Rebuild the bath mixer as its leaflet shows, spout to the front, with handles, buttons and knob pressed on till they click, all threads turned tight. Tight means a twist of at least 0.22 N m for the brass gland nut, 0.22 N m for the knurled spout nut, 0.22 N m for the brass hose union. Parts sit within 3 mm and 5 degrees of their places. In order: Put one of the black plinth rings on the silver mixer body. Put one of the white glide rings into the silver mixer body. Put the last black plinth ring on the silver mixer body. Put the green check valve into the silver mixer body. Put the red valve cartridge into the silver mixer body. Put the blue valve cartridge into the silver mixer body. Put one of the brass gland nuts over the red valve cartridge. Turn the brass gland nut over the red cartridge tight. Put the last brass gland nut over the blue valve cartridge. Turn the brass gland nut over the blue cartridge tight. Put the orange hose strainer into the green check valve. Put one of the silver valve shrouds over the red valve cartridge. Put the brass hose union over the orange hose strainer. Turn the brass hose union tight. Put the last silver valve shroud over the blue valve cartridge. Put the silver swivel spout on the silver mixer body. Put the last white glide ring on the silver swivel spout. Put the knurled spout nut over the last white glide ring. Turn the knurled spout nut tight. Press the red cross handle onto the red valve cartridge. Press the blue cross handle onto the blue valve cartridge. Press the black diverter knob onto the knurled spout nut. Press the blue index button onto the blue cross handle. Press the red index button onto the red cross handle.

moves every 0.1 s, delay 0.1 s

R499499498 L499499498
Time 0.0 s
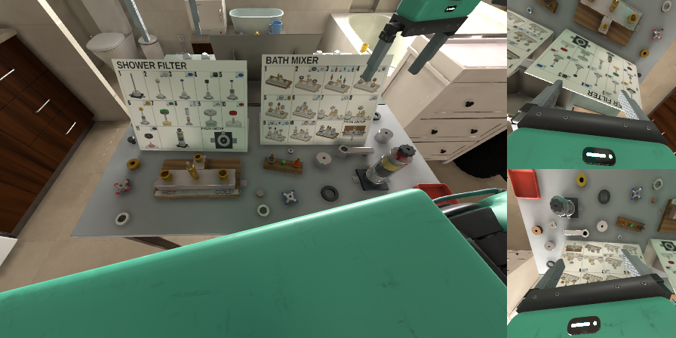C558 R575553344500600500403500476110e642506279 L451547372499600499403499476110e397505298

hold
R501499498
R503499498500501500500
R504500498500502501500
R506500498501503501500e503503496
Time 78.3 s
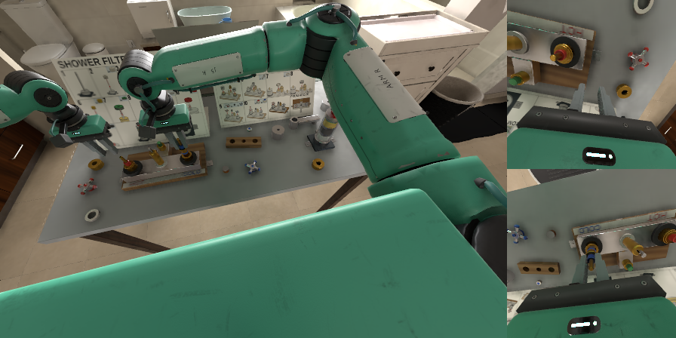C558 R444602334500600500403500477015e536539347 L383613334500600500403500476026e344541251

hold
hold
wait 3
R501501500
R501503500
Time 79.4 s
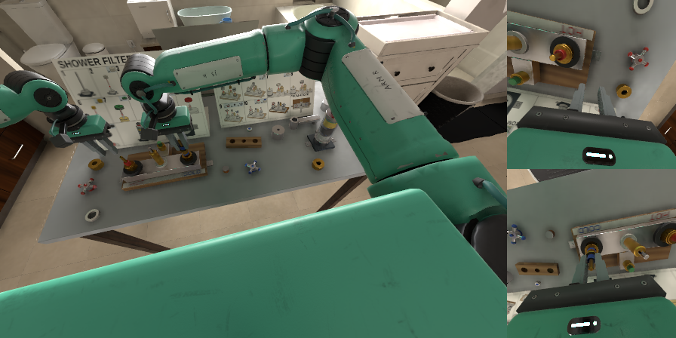C558 R444605334500600500403500477015e536540347 L383613334500600500403499476026e344541251

R501504500500500500500
R501504500
R501504499
R501504499
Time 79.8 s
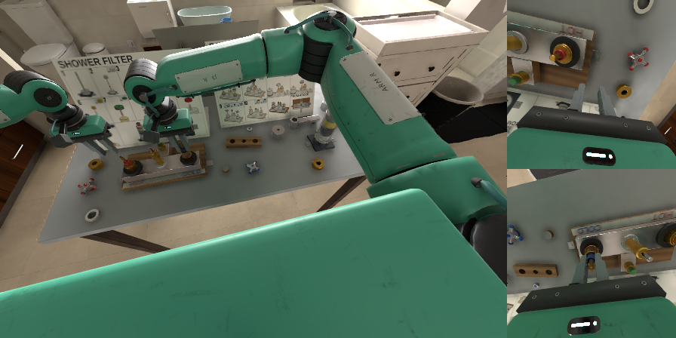C558 R444607334500600500403500477015e536541347 L383613334500600500403499476026e344541251

R502504499
R502505499
R501505499
R501504499
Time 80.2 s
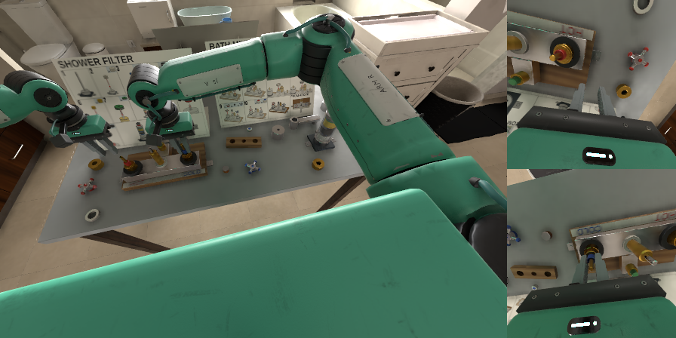C558 R444610334500600500403500477015e536543347 L383613334500600500403499476026e344541251

R501504499
R501504499
R501504499
R501503500
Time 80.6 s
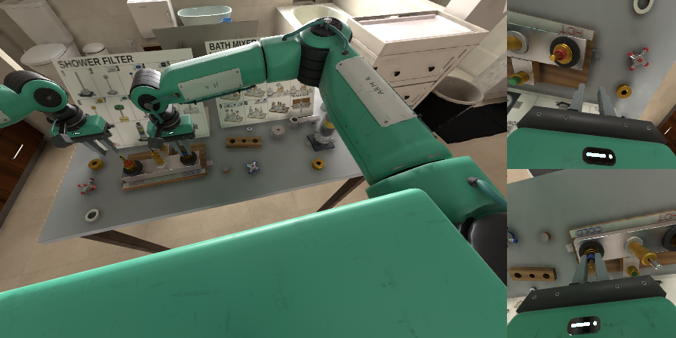C558 R444612334500600500403500477015e535544348 L383613334500600500403499476026e344541251

R502502500
R501499499
hold
hold
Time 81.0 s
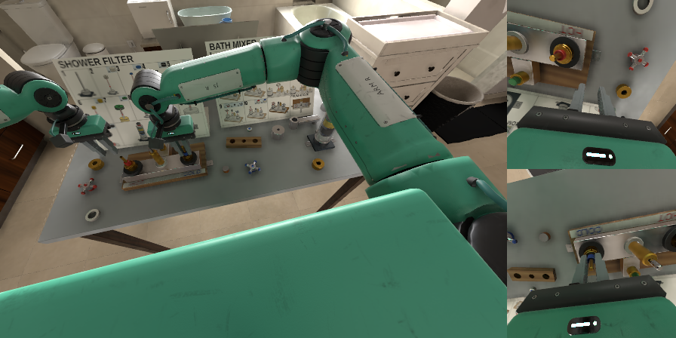C558 R444612334500600500403500477015e535544348 L383613334500600500403500476026e344541251

hold
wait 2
R502499500500500500511
hold
hold
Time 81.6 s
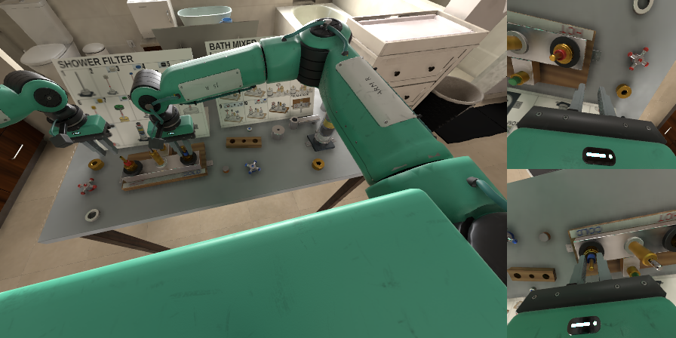C558 R444612334500600500403500477026e536544348 L383613334500600500403499476026e344541251

hold
L501499499500500500536
R501490499 L493501499
R501478499 L482504500
R502463499 L468508500
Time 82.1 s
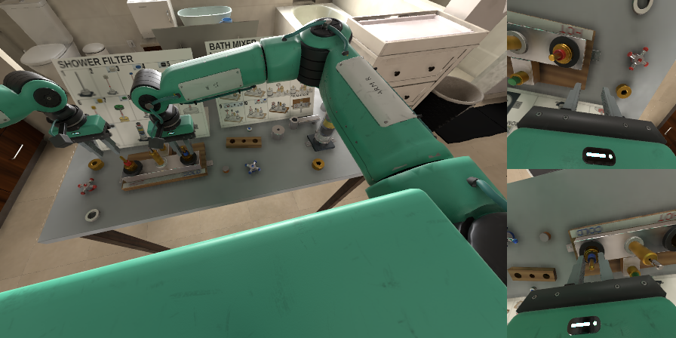C558 R444609334500600500403500477026e536542347 L380613334500600499403500476061e343542250

R504453499 L457512500
R519459500 L453515500e496509489
R540477500499500500536 L456517500501501500500e498506495
R555492500499500500500 L470517500
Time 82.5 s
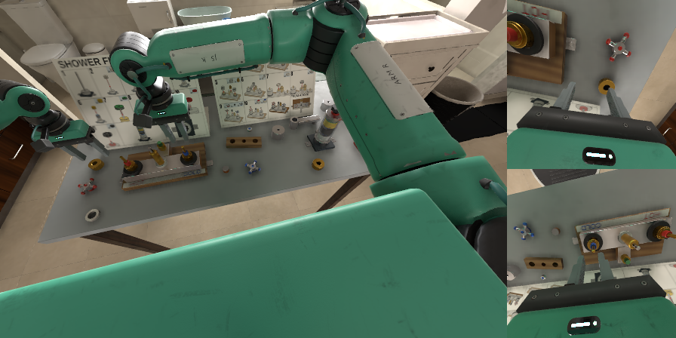C558 R447594335500600501403500477026e540535347 L365618335500600499403500476062e342545246

R559497501 L486515500
R559500500 L497511500
R557501499e554500498
R557503499 L501501499
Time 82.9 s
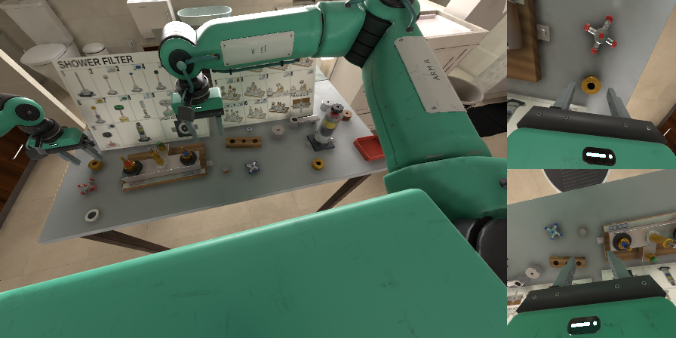C558 R470592335499600500403499477062e562534349 L356625335500600500403500477062e341547245

R557506500
R557510500
R557514500
R555516499e552513484
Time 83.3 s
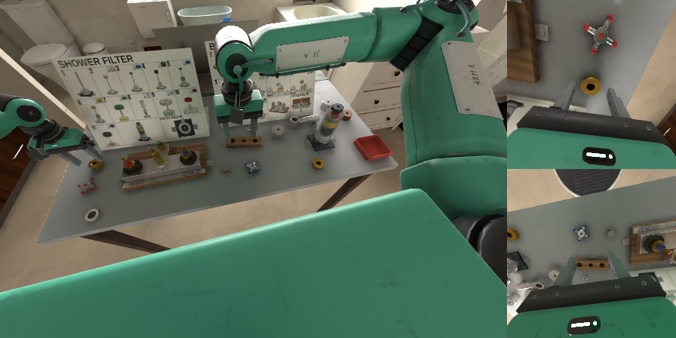C558 R496595335499600500403500477062e592537344 L356626335500600500403500477062e341547245

R554518500e552512480
R553519500e552513476
R553520500e550516473
R554520500e548515469
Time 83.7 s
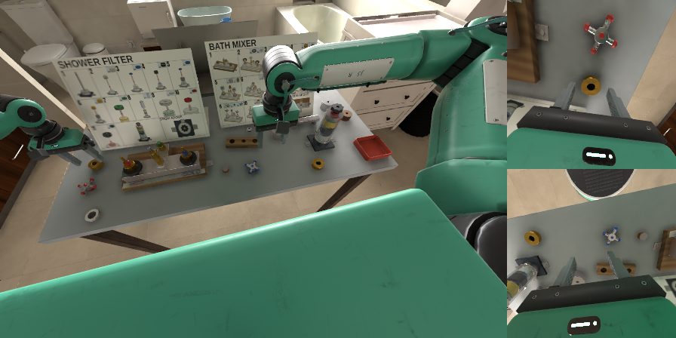C558 R519603336500600500403500477062e615543334 L356625335500600500403500477062e341547245

R553520499
R553520499
R553519500
R552520500
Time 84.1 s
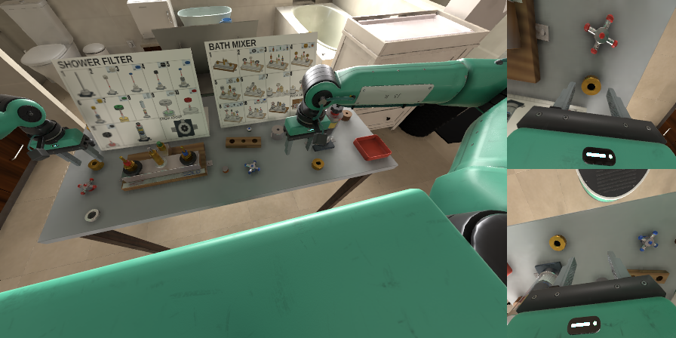C558 R538611336500600500403500477062e630548322 L356626335500600500403500477062e341547245

R548521500
R534521499
R517519499
R504513500
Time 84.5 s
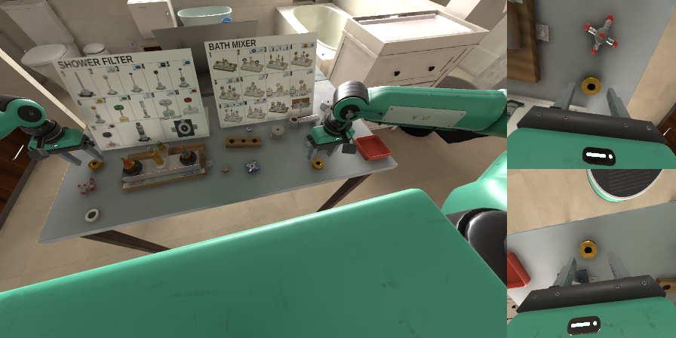C558 R557620337500600500403500477062e644554305 L356626335500600500403500477062e341547245

R501506500
R500501499500500500500
R500499499
hold
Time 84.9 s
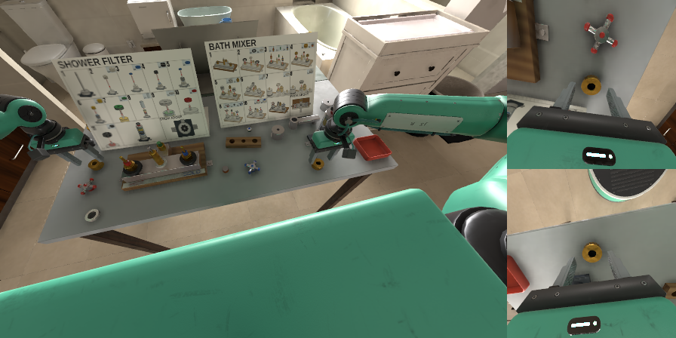C558 R559624337500600500403500477062e645555304 L356626335500600500403500477062e341547245

hold
hold
hold
L500506501
L500514502
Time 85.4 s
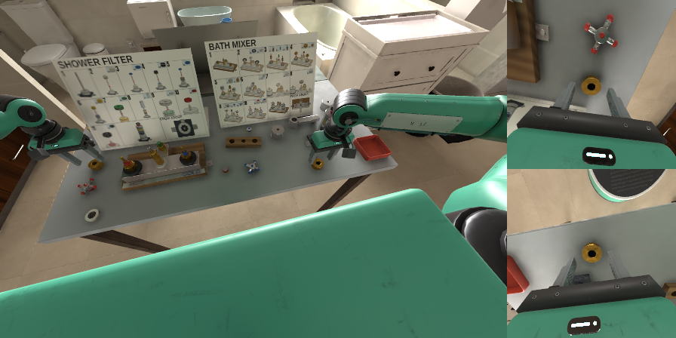C558 R558624337500600500403500477062e645555304 L356626335500600500403500477062e341547246

L500517501
L500514500
L500507499
hold
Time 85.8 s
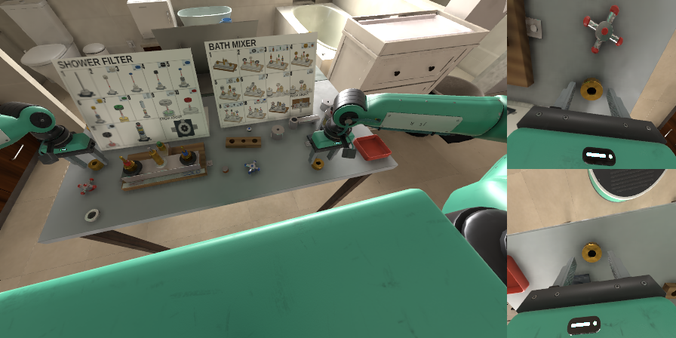C558 R558624337500600500403500477062e645555304 L356633336500600500403500477062e341549247

hold
L500499499500500500460
L500499499500500500460
L501499499500500500460
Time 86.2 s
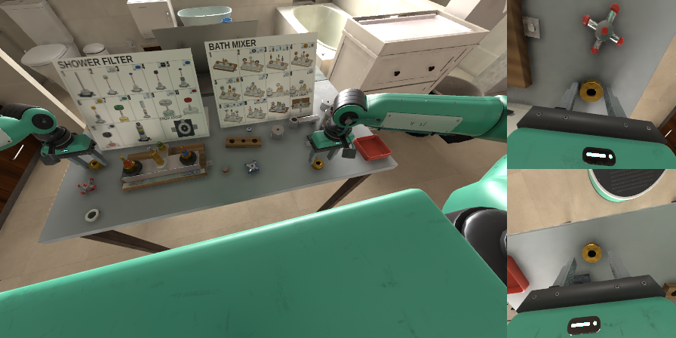C558 R558624337500600500403500477062e645555304 L356633336500600500403500477042e341549247

L501499499500500500490
L500499499500500501490
L500499499500500501490
hold
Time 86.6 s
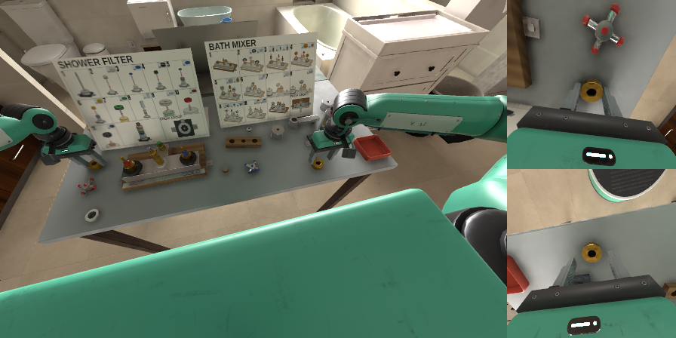C558 R558624337500600500403500477062e644555304 L356633336499600500403499477042e341549247

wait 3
L502487499500499499500
L506474498500498499500
L516464495500492499500e500487496
L525460492500485500500
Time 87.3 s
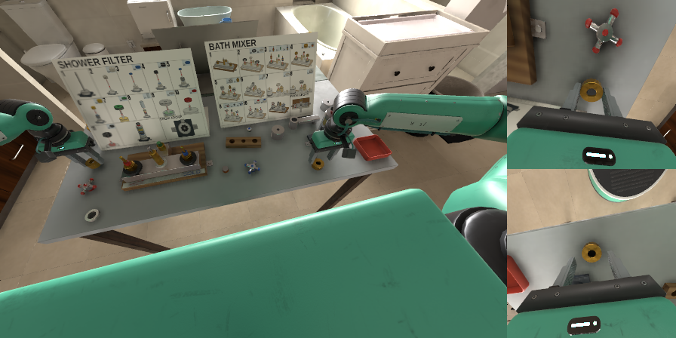C558 R558624337500600500403500477062e645555304 L357628335500600500403500476042e341548246

L531459491500481500500
L533461491500481500500
L533463491500481499500
L533465491500481499500e503486503
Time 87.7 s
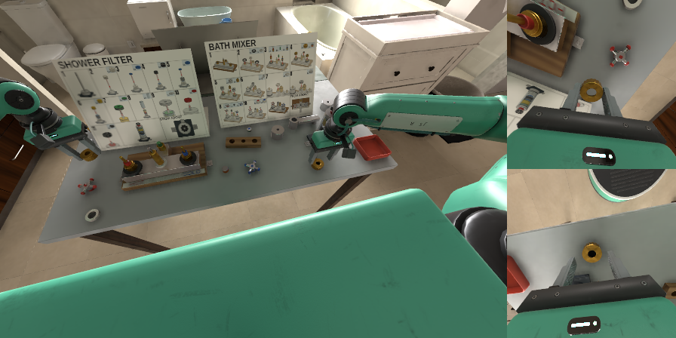C558 R558624337500600500403500477062e644555304 L368612332500600500412500453042e341543244

L533469491499481499500e503485504
L535473490499481499500
L541481489500481500500
L545489488500482500500
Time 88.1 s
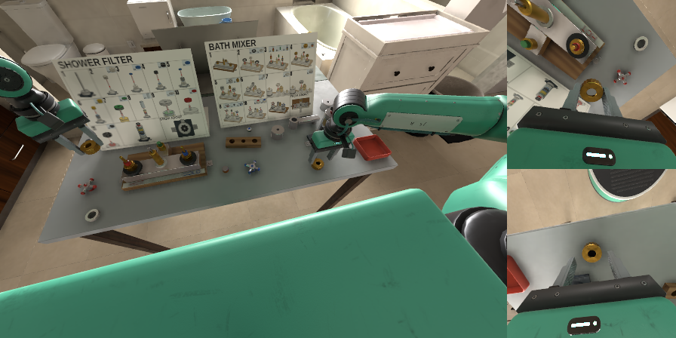C558 R558624337500600500403500477062e644555304 L382598329500600500429500430042e342537244

L540504490500485499500
L530518492500489499500e504498513
L516524495500494499500
L505520498
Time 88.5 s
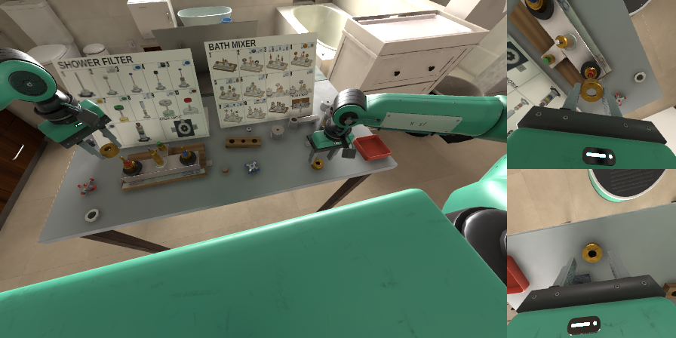C558 R558624337500600500403500477062e644555304 L399601324500600500447500415042e344535250

L500512499
L500503499500500500500
hold
hold
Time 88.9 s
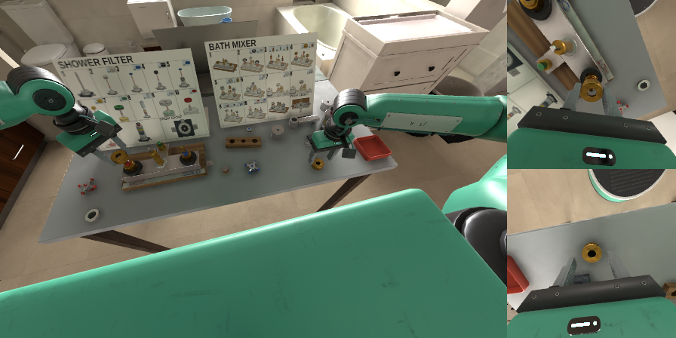C558 R558624337500600500403500477062e644555304 L400606324501600500448500415042e344537251

L500499499
hold
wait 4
L499501500
L499503500500500501500
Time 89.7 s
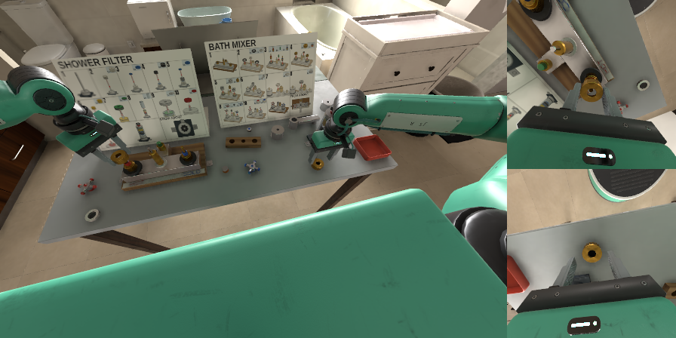C558 R558624337500600500403500477062e644555304 L400606324501600500447500415042e344537251

L499504500
L500504500
L500504499
L500504499
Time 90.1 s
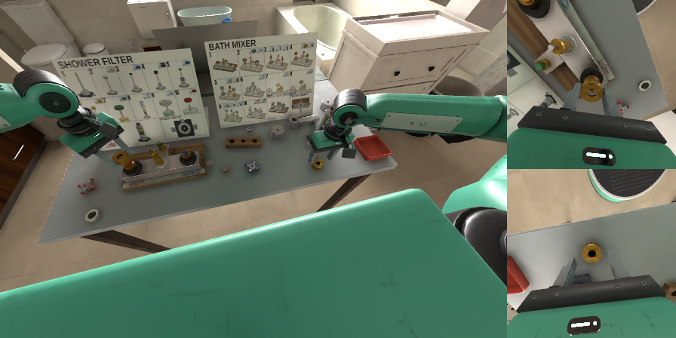C558 R558624337500600500403500477062e644555304 L400608325500600500448500415042e344537252

L500504499
L500504499
L500504499
L500504499
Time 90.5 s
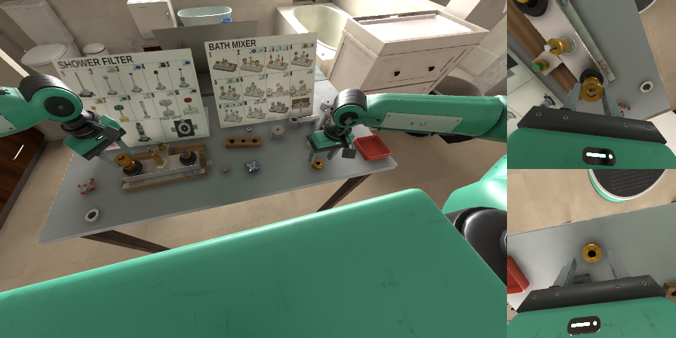C558 R558624337500600500403500477062e644555304 L399610325500600500447500415042e344538252

L500504499
L500504499
L500504499
L500504499
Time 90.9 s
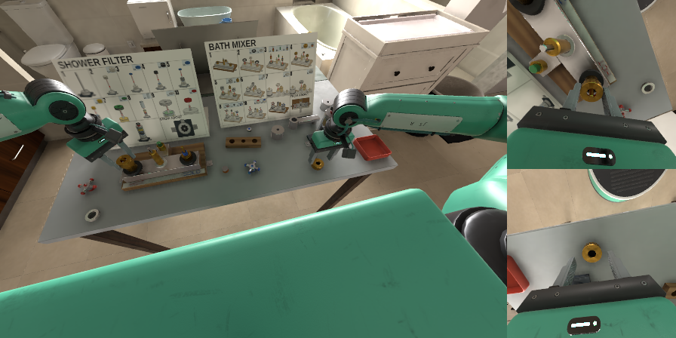C558 R558624337500600500403500477062e644555304 L399612325500600500447500415042e344539252

L501504499
L501504499
L500504499
L500504499
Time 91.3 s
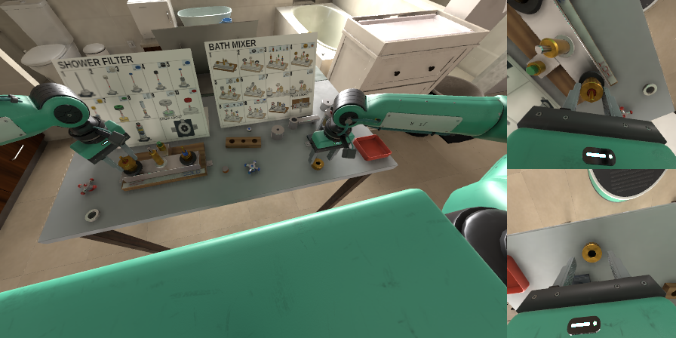C558 R558624337500600500403500477062e644555304 L400615325500600500447500415042e344540253

L500504499
L500503499
L500499499
hold
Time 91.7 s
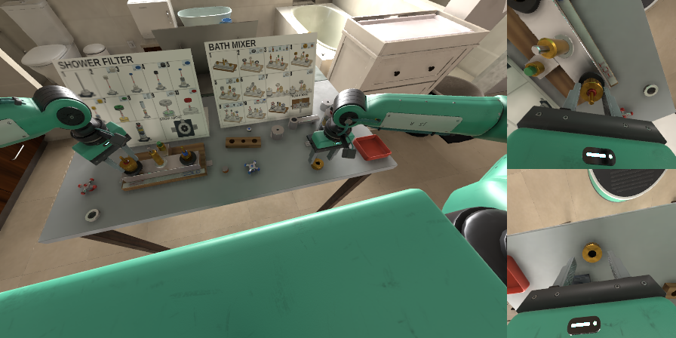C558 R558624337500600500403500477062e644555304 L399615325500600500447500415042e344540253

hold
hold
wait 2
L500499499500522500500
L500499499500544501500
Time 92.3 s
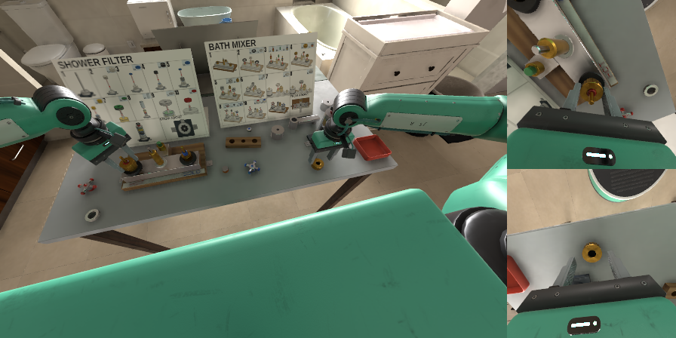C558 R558624337500600500403500477062e644555304 L400615325500600500447500415042e344540253

L500499499500554501500e502500504
L500499499499555501500
L500499499499554501500
L500499499499554501500e500500502
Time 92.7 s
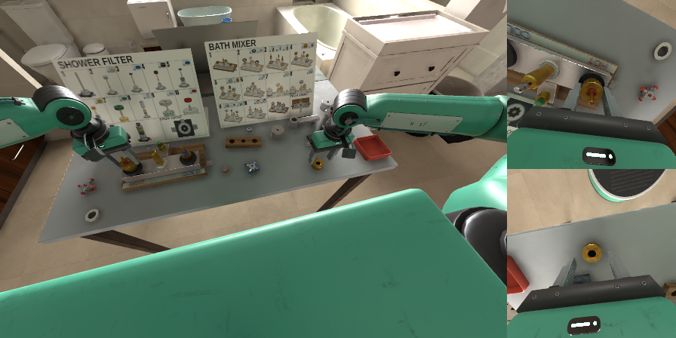C558 R558624337500600500403500477062e644555304 L400615325500600500405500470042e344541253

L500499499500555502500
L500499499500554502500
L500499499500555502500e501500503
L500499499500554502500
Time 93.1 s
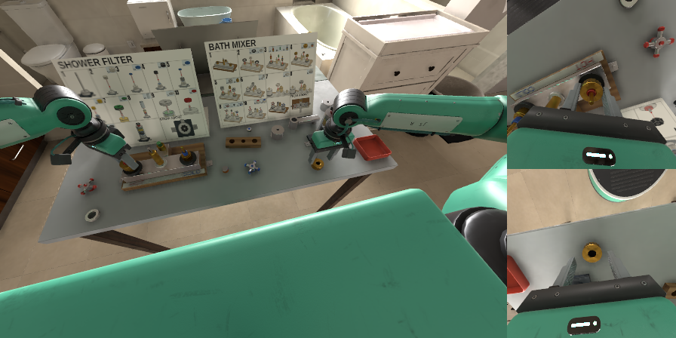C558 R558624337500600500403500477062e644555304 L400615325500600499412500547042e344542253

L499499499500554501500e500500501
L499499499500555501500
L499499499500555501500e499499499
L499499499500555501500
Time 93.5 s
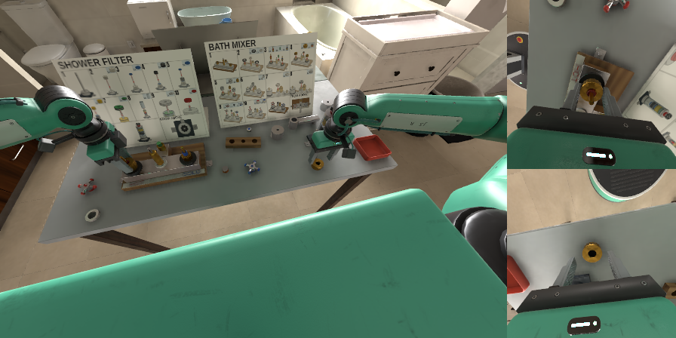C558 R558624337500600500403500477062e644555304 L400616325499600499472501596042e343542253

L499499499500554501500e499500499
L499499499500554501500
L499499499500555501500e501500502
L499499499499555501500
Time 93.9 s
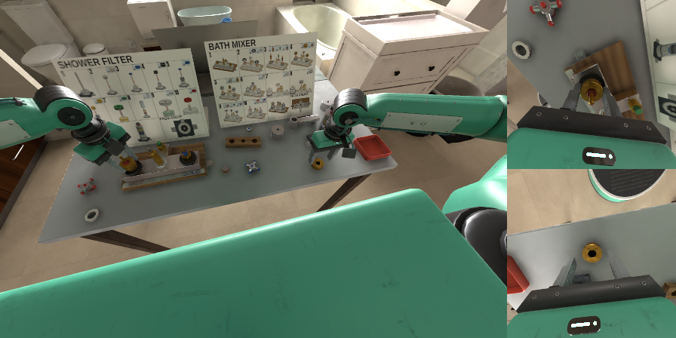C558 R558624337500600500403500477062e644555304 L400615325499600500549501587042e343542253

L499499499499554501500
L499499499499554501500e500500501
L499499499499555501500
L499499499499551501500e501500503
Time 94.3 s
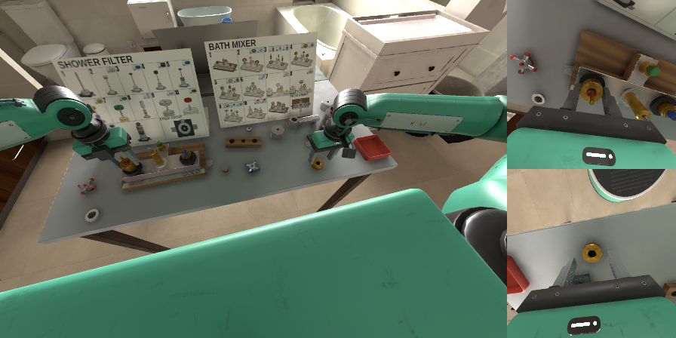C558 R558624337500600500403500477062e644555304 L400615325499600500599501515042e343543253

L499499499500532501500
hold
hold
hold
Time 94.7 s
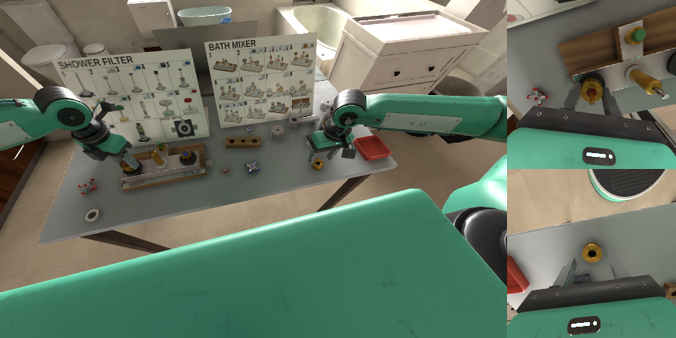C558 R558624337500600500403500477062e644555304 L400616325499600500597500477042e343543252

L499499499500477500510
L499499499500454500509e501498502
L500500499500445500500
L501499500501444500500e501497502
